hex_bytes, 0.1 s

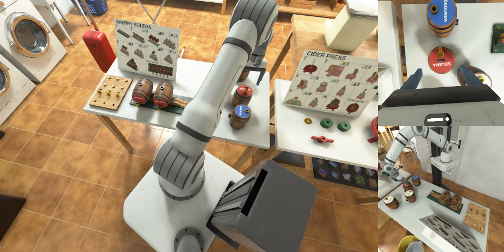R 312 662 637, -4 97 -24, -99 -1 14, 96. Base. Head -55 61. Camera 833, 0 87 49, 100 0 0

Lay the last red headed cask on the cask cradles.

7D58067E68018AF80F046800800800800800
